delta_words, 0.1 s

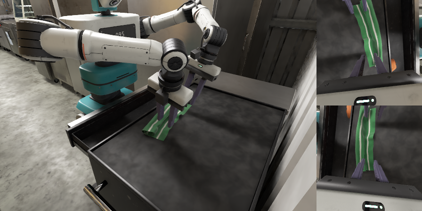R 26 364 491, -4 95 30, 77 22 -60, 35. L 125 363 637, -28 96 0, -77 -22 60, 35. Base. Camera 1382, 0 53 85, 100 0 0

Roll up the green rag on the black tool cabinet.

R left 8 up 4 away 6 tipnear 3 tipright 4 open 2 L left 8 up 3 away 7 tipnear 3 ccw 1 tipright 4 open 3 B500500500
